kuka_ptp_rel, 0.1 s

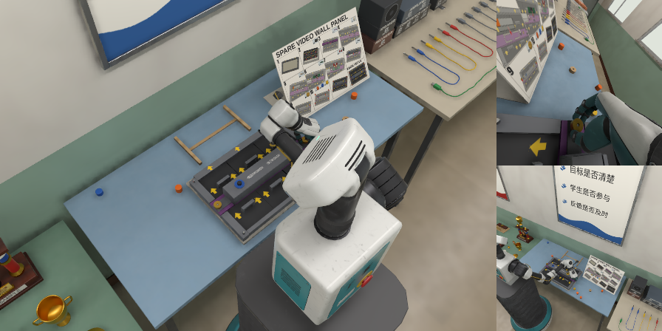R joints 24 14 65 -22 -101 106, 434 -453 54, 0 1 -100, -42 -91 -1, 17, tips 14 31 124, 24 62 125, 6 63 125, -10 41 57, -22 41 52. Torso joints 437. Base. Camera -202 369 1367, 43 -37 -82, -66 -75 -1

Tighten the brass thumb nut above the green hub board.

PTP_REL {A1 2.47, A2 0.06, A3 -3.87, A4 1.40, A5 -1.43, A6 4.87}
GRIP(2.2)
SET_little({little_x -0.5, little_y 1.1, little_z -1.1})
